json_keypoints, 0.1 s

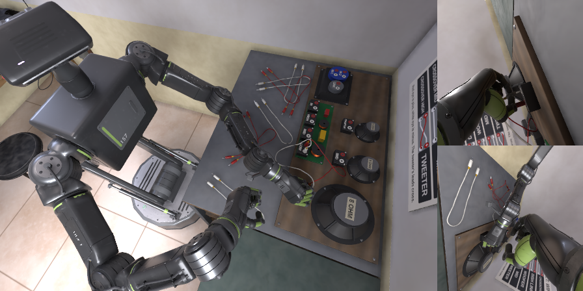R 577 -108 223, 68 35 -64, -54 83 -12, 10, tips 17 29 106, 18 65 107, 6 44 74, -10 40 66, -21 39 60. L 722 37 63, 79 43 -43, -49 87 -4, 0, tips 19 -34 107, 19 -55 108, 7 -45 64, -10 -43 57, -22 -42 52. Base. Camera 568 -240 807, -24 40 -88, 93 36 -9
{"right": {"points": [494.7, -150.3, 300.4, 584.8, -120.4, 225.3, 568.3, -95.2, 221.7], "thumb": [17.0, 29.1, 106.1], "index": [17.6, 65.4, 107.5], "middle": [6.5, 43.6, 73.8], "ring": [-9.9, 39.7, 65.7], "little": [-21.5, 38.7, 59.5]}, "left": {"points": [627.2, -14.9, 114.2, 717.4, 45.8, 62.3, 727.4, 28.0, 63.0], "thumb": [18.6, -34.5, 106.7], "index": [19.4, -55.1, 107.9], "middle": [6.8, -44.8, 63.6], "ring": [-10.2, -42.9, 57.0], "little": [-22.1, -41.5, 51.8]}, "base": [0.0, 0.0, 0.000]}

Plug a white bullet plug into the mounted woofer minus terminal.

{"right": {"points": [494.9, -150.1, 300.3, 585.0, -120.4, 225.2, 568.4, -95.0, 221.5], "thumb": [16.9, 29.1, 106.2], "index": [17.8, 66.0, 107.5], "middle": [5.7, 43.8, 73.9], "little": [-21.3, 38.8, 59.6]}, "left": {"points": [627.5, -14.9, 111.1, 717.7, 45.6, 59.0, 727.5, 28.2, 59.8], "thumb": [19.1, -37.8, 105.4], "index": [19.9, -51.2, 105.8], "middle": [6.8, -44.8, 63.7], "ring": [-10.1, -42.7, 56.4], "little": [-21.8, -41.5, 51.9]}}
